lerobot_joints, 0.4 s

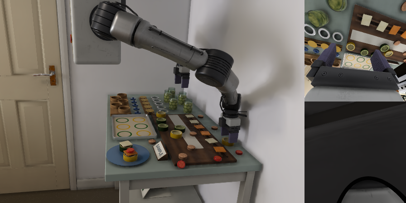R joints 69 27 -107 69 -103 57 -125, 582 -201 37, 7 -1 -100, -11 -99 0, 67. L joints 83 39 -103 108 -101 75 -109, 476 159 209, 0 0 -100, 0 -100 0, 94. Torso joints 600. Base. Camera -38 -1059 495, 26 92 -29, 96 -26 4
{"right_j1.pos": 68.8, "right_j2.pos": 27.3, "right_j3.pos": -107.2, "right_j4.pos": 68.6, "right_j5.pos": -103.3, "right_j6.pos": 56.6, "right_j7.pos": -124.8, "right_grip.pos": 71, "left_j1.pos": 82.8, "left_j2.pos": 38.9, "left_j3.pos": -103.1, "left_j4.pos": 108.2, "left_j5.pos": -101.1, "left_j6.pos": 75.2, "left_j7.pos": -108.6, "left_grip.pos": 100, "t1.pos": 599.6, "forward.pos": 0.0, "left.pos": 0.0, "turn_left.pos": 0.0}

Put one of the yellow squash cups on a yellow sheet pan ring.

{"right_j1.pos": 67.1, "right_j2.pos": 26.0, "right_j3.pos": -107.1, "right_j4.pos": 65.4, "right_j5.pos": -103.2, "right_j6.pos": 55.1, "right_j7.pos": -126.1, "right_grip.pos": 65, "left_j1.pos": 82.8, "left_j2.pos": 38.9, "left_j3.pos": -103.1, "left_j4.pos": 108.2, "left_j5.pos": -101.1, "left_j6.pos": 75.2, "left_j7.pos": -108.6, "left_grip.pos": 100, "t1.pos": 599.6, "forward.pos": -0.3, "left.pos": 0.1, "turn_left.pos": 0.0}
